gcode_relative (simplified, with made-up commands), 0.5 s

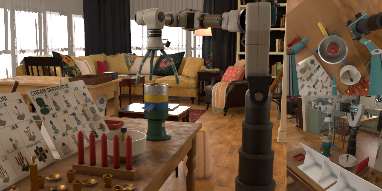R 454 -88 267, 0 0 -100, -43 90 0, 175, tips 0 -104 194, 91 53 195, -91 53 195. Base. Camera 64 1535 457, 26 -95 -15, -96 -26 -1

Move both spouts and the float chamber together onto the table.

G91 G1 X-0.8 Y-7.1 Z-77.3 A0.0 B0.0 C0.0 S174.4
